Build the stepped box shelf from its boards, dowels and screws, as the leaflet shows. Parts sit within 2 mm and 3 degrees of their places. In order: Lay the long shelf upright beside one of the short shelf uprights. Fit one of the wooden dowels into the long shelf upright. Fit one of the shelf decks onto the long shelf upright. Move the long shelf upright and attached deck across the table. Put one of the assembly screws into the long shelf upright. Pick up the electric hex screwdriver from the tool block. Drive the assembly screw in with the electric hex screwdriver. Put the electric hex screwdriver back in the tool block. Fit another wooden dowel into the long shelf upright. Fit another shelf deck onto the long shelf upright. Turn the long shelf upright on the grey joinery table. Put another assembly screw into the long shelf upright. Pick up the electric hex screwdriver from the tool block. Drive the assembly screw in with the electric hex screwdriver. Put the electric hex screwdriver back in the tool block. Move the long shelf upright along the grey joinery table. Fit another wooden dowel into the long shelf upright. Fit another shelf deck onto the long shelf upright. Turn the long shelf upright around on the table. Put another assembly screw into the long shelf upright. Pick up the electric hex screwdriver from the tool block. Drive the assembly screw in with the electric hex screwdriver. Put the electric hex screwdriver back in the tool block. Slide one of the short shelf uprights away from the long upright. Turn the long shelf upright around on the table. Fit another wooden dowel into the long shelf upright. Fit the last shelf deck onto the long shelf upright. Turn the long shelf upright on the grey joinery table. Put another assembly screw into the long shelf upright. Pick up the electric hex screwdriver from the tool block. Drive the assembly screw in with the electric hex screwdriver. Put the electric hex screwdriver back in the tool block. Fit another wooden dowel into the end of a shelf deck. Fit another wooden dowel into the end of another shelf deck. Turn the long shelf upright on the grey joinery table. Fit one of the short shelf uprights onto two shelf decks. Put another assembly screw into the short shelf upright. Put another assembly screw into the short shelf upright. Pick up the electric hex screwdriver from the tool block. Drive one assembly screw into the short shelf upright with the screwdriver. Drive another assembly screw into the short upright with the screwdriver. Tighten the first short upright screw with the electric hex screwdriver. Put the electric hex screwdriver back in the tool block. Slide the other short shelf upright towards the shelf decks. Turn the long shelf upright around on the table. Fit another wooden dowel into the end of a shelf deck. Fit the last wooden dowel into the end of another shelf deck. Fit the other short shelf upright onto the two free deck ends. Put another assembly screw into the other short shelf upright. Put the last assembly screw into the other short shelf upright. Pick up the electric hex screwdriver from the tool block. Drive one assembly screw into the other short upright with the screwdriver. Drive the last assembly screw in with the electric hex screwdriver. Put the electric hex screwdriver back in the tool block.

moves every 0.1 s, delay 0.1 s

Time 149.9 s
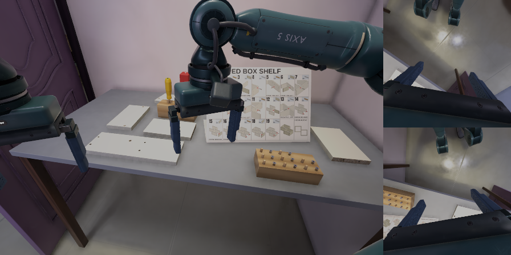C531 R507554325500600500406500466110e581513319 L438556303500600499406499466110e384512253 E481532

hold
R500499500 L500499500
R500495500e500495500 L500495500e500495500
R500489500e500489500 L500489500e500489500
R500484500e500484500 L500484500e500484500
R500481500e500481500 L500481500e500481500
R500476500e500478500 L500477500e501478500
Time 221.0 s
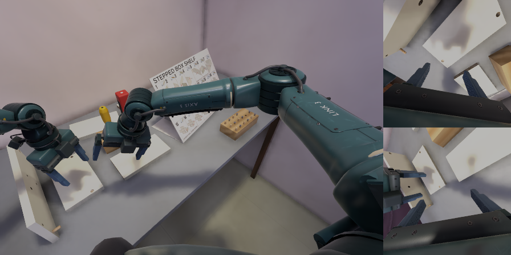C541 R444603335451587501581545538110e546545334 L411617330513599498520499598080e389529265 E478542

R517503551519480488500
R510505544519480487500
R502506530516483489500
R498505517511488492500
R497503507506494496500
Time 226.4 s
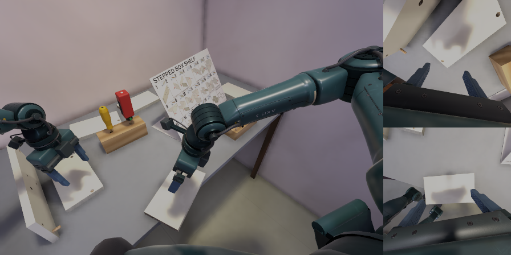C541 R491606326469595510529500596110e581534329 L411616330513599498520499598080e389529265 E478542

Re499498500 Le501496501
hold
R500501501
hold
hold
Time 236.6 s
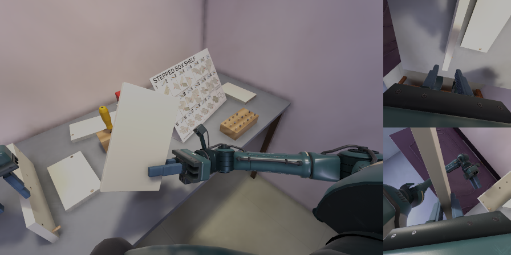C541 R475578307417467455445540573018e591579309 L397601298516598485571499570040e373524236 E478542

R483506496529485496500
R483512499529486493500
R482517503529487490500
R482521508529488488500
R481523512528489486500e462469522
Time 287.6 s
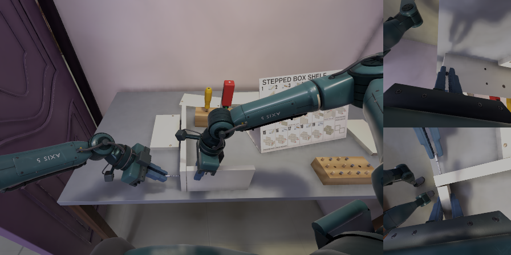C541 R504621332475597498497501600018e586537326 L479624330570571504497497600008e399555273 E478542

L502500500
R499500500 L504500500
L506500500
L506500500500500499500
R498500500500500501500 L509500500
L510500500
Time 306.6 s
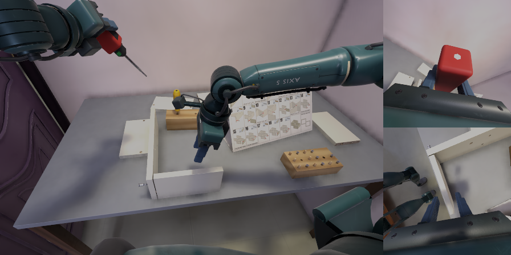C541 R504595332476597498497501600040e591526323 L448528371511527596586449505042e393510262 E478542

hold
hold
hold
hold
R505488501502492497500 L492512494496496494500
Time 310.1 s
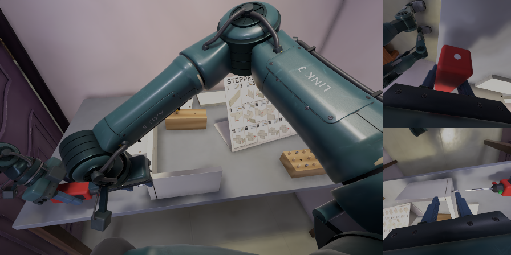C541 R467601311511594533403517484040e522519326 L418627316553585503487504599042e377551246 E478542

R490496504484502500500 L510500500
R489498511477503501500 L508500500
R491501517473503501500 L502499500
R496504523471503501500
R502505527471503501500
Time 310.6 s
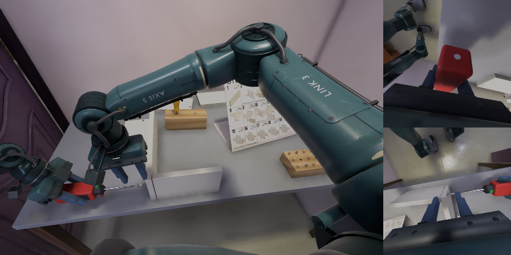C541 R463600315511599502402512483040e528527330 L421627316553585503487504599042e377552247 E478542

R508504527471504502500
R511502524473503502500
R511500517478502501500
R509498510484502501500
R505498505492501500500
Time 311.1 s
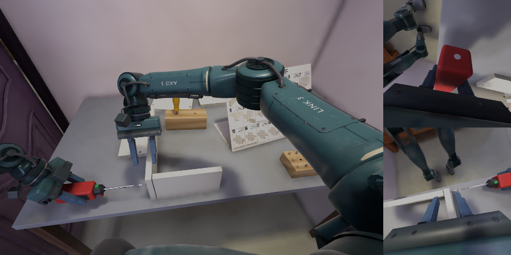C541 R467602328508586450401500486040e534541332 L421627316553585503487504599042e377551247 E478542

R502499502
R500500499500500500500
hold
hold
hold
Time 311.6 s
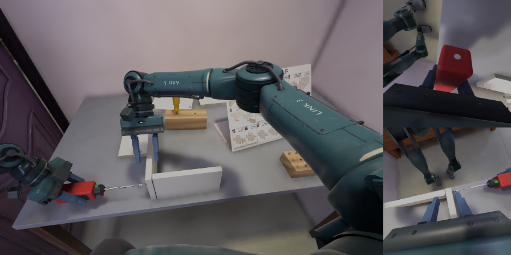C541 R468601329507584446401500486040e534543332 L421627316553585503487504599042e377552247 E478542

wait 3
R498509502500499500500
R496519503499499500500
R496528502
R498531500
R500529500
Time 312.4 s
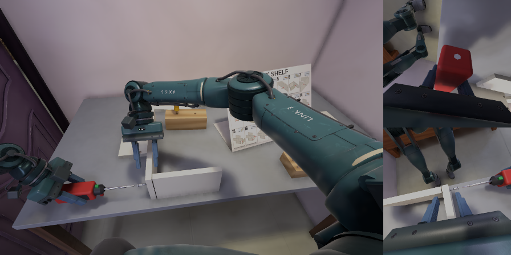C541 R467610330508583445401500486040e530547330 L421627316553585503487505599042e378552247 E478542

R500523500
R500513500
hold
hold
hold
hold
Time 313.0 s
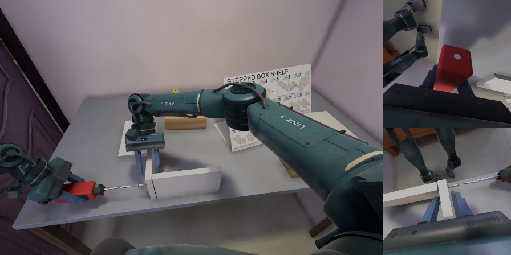C541 R466618330507583445401499486040e528553329 L421627316553585503487504599042e377552247 E478542

R501500500
hold
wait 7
R500499500500499500460 L502499500
L503498500
hold
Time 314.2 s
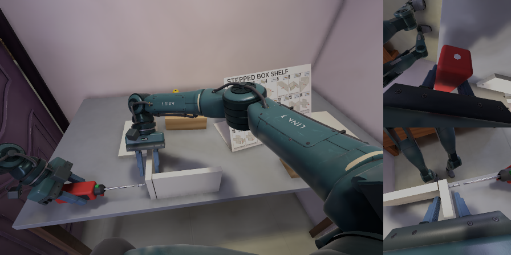C541 R467618330508583445401499485031e528553329 L422627316553585503487505599042e378552247 E478542

hold
hold
hold
hold
hold
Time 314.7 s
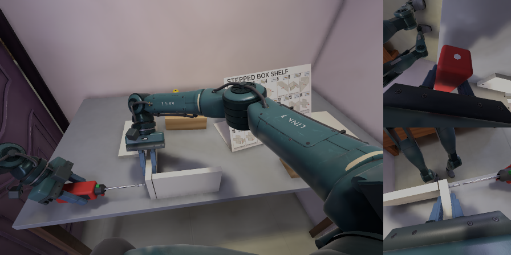C541 R467618330508583445401499485018e528553329 L422627316553585503487504599042e378551247 E478542

hold
hold
hold
hold
hold
L500499498
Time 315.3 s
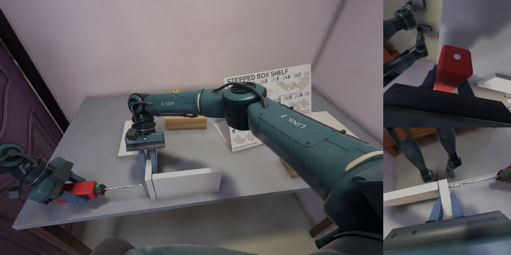C541 R467618330508583445401499485018e528553329 L422627316553585503487504599042e377551247 E478542

L501499496
hold
L500499499
R500500500
hold
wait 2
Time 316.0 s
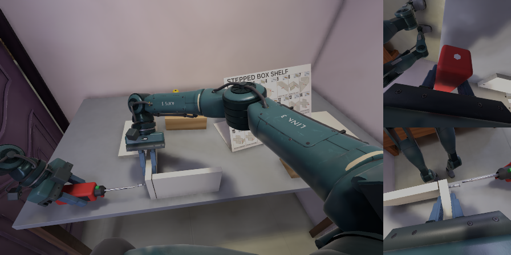C541 R467618330508583445401499485018e528553329 L422627315553585503487504599042e377551246 E478542

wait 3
L503499500
L505499500
L505499500
L503499500
L503499500
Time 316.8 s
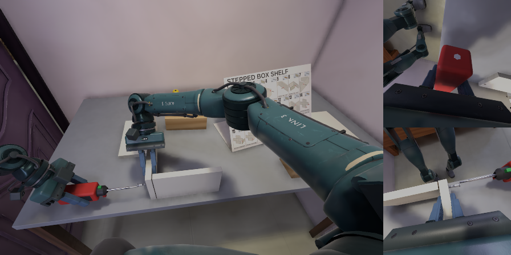C541 R467618330508583445401499485018e528553329 L424627315553585503487504599042e377551246 E478542

L503499500
L504499501
L504499501
L504499501
R499500499500501500500 L505499500
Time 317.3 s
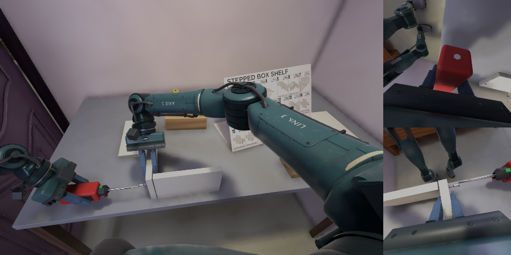C541 R467618330508583445401500485018e529553329 L425627315553585503487504599042e377551247 E478542

R497500499 L505499500
R496500499 L505499501
R495500499500502501500 L505499501
R494500499 L506499501
R493500499500503502500 L507499500
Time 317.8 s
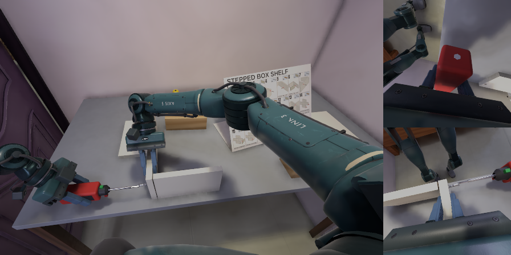C541 R467618330508583445401500485018e528553329 L425627316552585503486505599042e377551247 E478542

R492500499
hold
hold
R493500498 L508499501
hold
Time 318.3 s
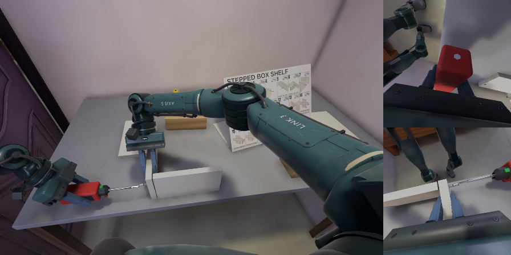C541 R467618330508583445401500485018e528553329 L425627315552585504486504599042e377551247 E478542

hold
hold
hold
L509497500
L510497500
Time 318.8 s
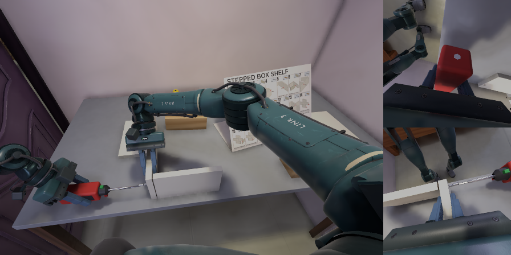C541 R467618330508583445401500485018e528553329 L425627316551586504485504599042e377551247 E478542

hold
hold
R492500498500503503500 L511498499
hold
L512499499
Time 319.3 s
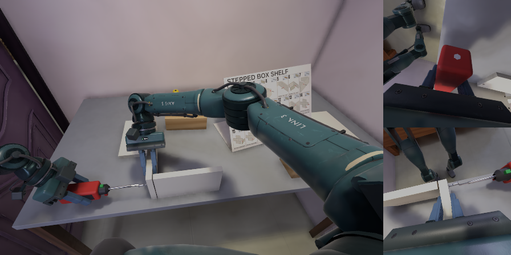C541 R467618330508583445401500485018e528553329 L425627316552586505484504599042e377551247 E478542

L512499499
L512499499499503498500
hold
L513499499
hold
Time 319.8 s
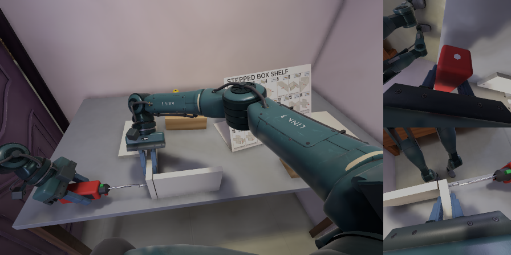C541 R467618330509583445401500485018e528553329 L425626316552585504484505599042e378551247 E478542

hold
hold
hold
hold
R494500499500502502500 L508499499
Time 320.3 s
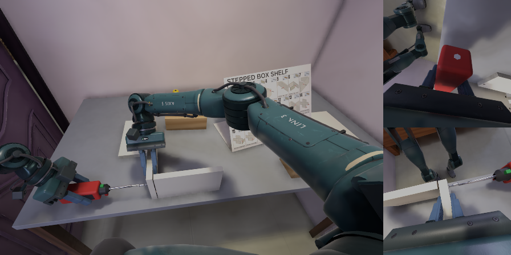C541 R467618330509583445401500485018e528553329 L425626316552585504484505599042e378551247 E478542

R497500499500501501500 L504499499
L500499499
L496499498
L492500498
L490500498
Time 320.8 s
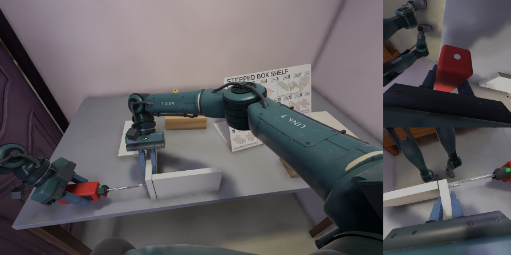C541 R467618330508583445401499485018e529553329 L424626315553585503487505599042e377551247 E478542

R500500500 L493500499
hold
hold
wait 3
L500498501
hold
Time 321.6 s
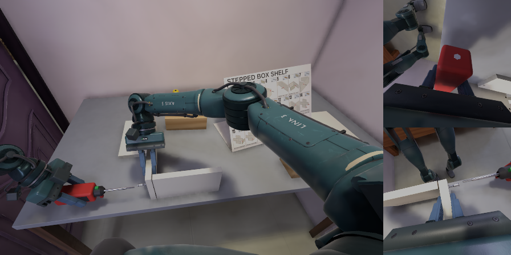C541 R467618330508583445401499485018e529553329 L422627315553585503487505599042e377551246 E478542

hold
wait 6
L501499503
L501499505
L501499504
hold
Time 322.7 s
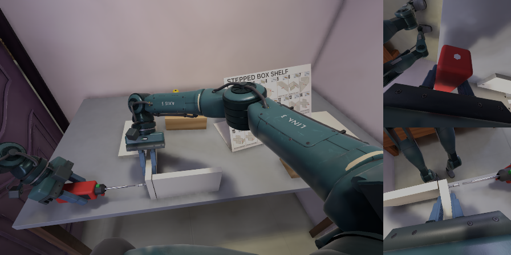C541 R467618330508583445401499485018e529553329 L422627316553585503487505599042e378552247 E478542

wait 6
L503500500
L505500499
L505500499
L503499500
L503498501
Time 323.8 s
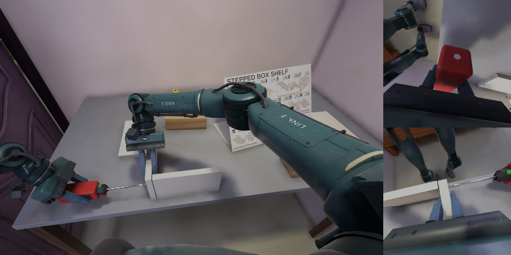C541 R467618330508583445401499485018e529553329 L424627316553585503487505599042e378552248 E478542

L503498501
L502499500
L503499500
L503499500
L503499501
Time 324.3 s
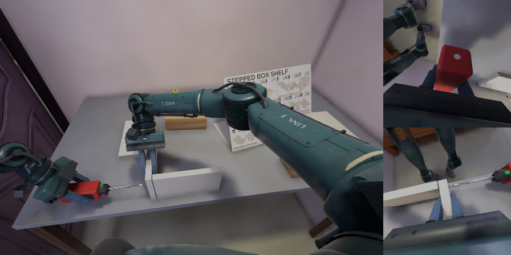C541 R467618330508583445401499485018e529553329 L425627317553585503487505599042e378552248 E478542

R499500500 L503499501
R497500499
R496500499500501501500 L504499500
R495500499500502502500
R494500499 L505499501
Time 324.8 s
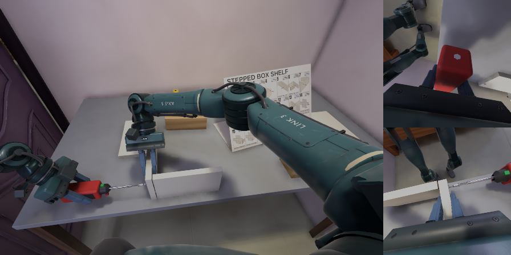C541 R467618330508583445401500485018e528553329 L425627317553585503486505599042e378552248 E478542

R493500499500503502500
L505499501
hold
hold
hold
